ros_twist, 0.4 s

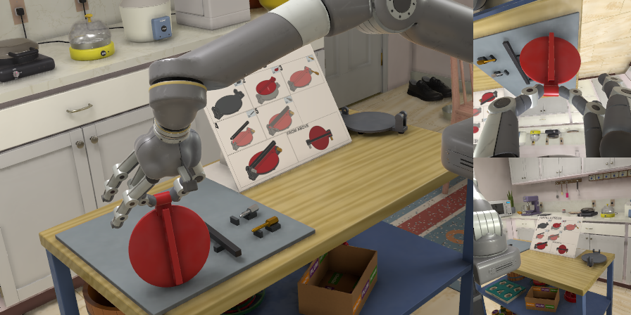R 319 717 199, 48 -2 -87, 14 99 5, 23, tips 0 -26 175, 30 94 176, 0 20 177, -30 94 176. Camera -687 1150 734, 79 -47 -40, -54 -84 -8

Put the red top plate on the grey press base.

twist: {linear: {x: 0.017, y: -0.045, z: 0.049}, angular: {x: 0.01, y: 0.02, z: 0.02}}
gripper: {position: 0.008}
thumb: {thumb_x: 0.000, thumb_y: 0.000, thumb_z: 0.000}
index: {index_x: 0.000, index_y: 0.000, index_z: 0.000}
middle: {middle_x: 0.000, middle_y: 0.000, middle_z: 0.000}
ring: {ring_x: 0.000, ring_y: 0.000, ring_z: 0.000}
